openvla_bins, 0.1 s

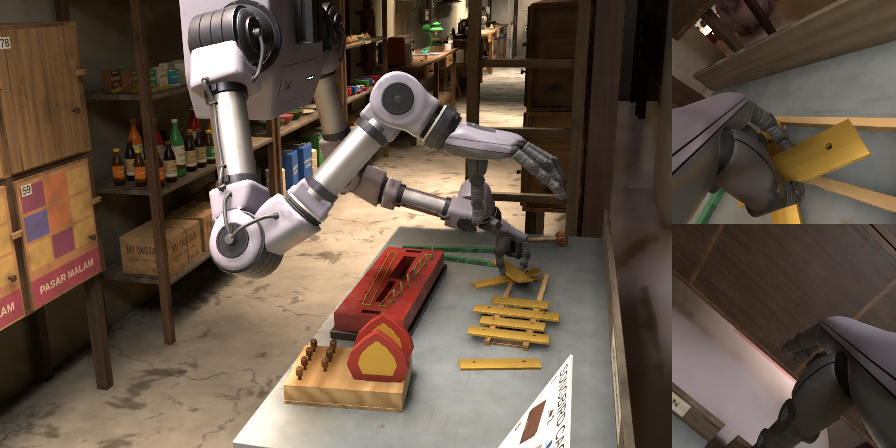R 255 -30 1089, 37 91 17, 91 -32 -25, 96, tips 15 -12 123, 26 105 124, 5 106 125, -16 106 122, -40 102 103. L 439 112 1935, 3 96 29, -92 14 -37, 20, tips 15 -23 124, 23 -70 125, 5 -45 63, -12 -43 56, -28 -40 51. Base. Camera 728, -3 -96 -29

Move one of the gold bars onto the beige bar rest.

128 128 128 128 128 128 255 128 128 128 128 128 128 128 128 128 128 128 128 128 128 128 129 129 126 128 118 125 11 128 128 128 128 128 128 128 128 128 128 128 128 128 128 128 128 128 128
